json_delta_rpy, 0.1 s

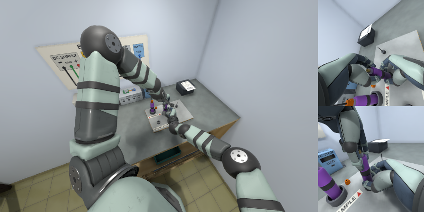R 512 316 43, 10 86 -50, 99 -12 0, 17, tips 13 25 104, 21 53 105, 5 55 105, -8 36 47. L 512 319 100, 0 0 -100, -97 -24 0, 24, tips 13 -22 105, 20 -58 105, 5 -58 105, -9 -34 53. Base. Head 39 47. Camera 115 52 612, 53 42 -74, 63 -78 0

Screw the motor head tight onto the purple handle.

{"right": {"grip": 0.03}, "left": {"rotation": {"roll": -0.1, "pitch": 0.1, "yaw": 11.6}, "grip": 0.21, "thumb": {"thumb_x": 0.0, "thumb_y": -2.0, "thumb_z": 0.0}, "index": {"index_x": 0.0, "index_y": 2.4, "index_z": 0.0}, "middle": {"middle_x": 0.0, "middle_y": 2.0, "middle_z": 0.0}}}
